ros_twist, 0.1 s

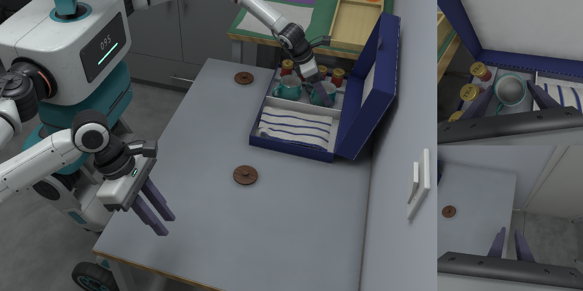R 451 -360 219, 42 1 -91, 0 -100 -1, 26. L 699 382 55, 50 17 -85, 32 -95 0, 94. Base. Camera 717 -773 945, -23 65 -72, 95 32 -1

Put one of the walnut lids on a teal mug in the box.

right_twist: {linear: {x: 0.000, y: 0.000, z: 0.000}, angular: {x: 0.00, y: 0.00, z: 0.00}}
right_gripper: {position: 0.026}
left_twist: {linear: {x: -0.012, y: -0.006, z: 0.038}, angular: {x: 0.00, y: 0.00, z: 0.00}}
left_gripper: {position: 0.094}
cmd_vel: {linear: {x: 0.000, y: 0.000}, angular: {z: 0.00}}
